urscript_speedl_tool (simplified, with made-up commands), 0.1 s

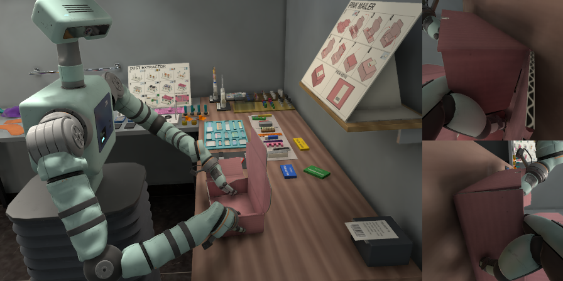R 60 665 851, 57 79 21, -17 -14 98, 5, tips 13 34 102, 18 51 104, 3 52 105. L 45 674 1073, 65 74 13, -19 0 98, 0, tips 12 -33 104, 17 -42 105, 4 -43 104. Base. Camera 688, -2 40 92, 100 6 0

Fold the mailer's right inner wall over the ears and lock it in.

right: speedl(in_tool([0.000, 0.000, 0.000, 0.05, -0.22, -0.01]), a=5)
right: rq_move(255)
right: set_thumb([0.000, 0.000, 0.000])
right: set_index([0.000, 0.000, 0.000])
right: set_middle([0.000, 0.000, 0.000])
left: speedl(in_tool([0.000, 0.000, 0.000, 0.00, 0.00, 0.00]), a=5)
left: rq_move(255)
left: set_thumb([0.000, 0.000, 0.000])
left: set_index([0.000, 0.000, 0.000])
left: set_middle([0.000, 0.000, 0.000])
set_base([0.000, 0.000, 0.00])
